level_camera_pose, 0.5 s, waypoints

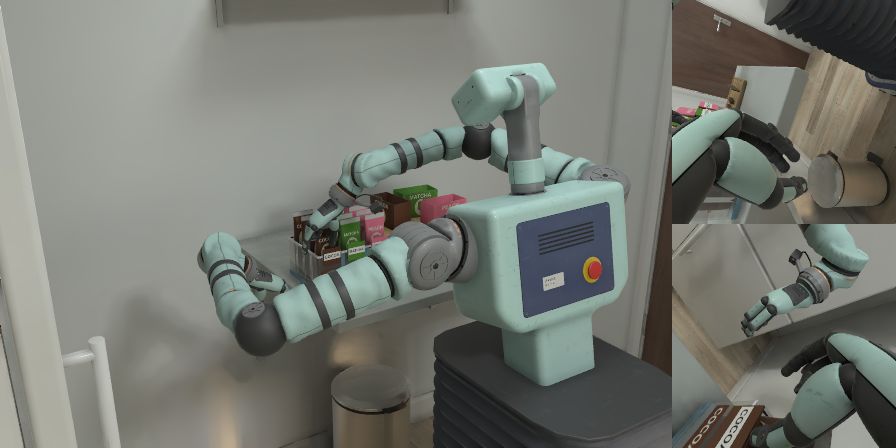R -52 575 1483, -13 96 24, -86 1 -50, 38, tips 9 5 104, 12 74 106, 5 37 62. L -156 680 1388, -2 93 36, -96 8 -27, 13, tips 12 -27 104, 21 -53 105, 5 -52 105. Base. Camera 701, -1 33 94, 100 2 0
R487644621487596524414501450038t500500500i500500500m500500500 L461670597498593536404508473013t500500500i500500500m500500500 B500500500

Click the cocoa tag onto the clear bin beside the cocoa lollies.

R487642622487597522413499450038t511500501 L461670597497593536404508473014 B500500499
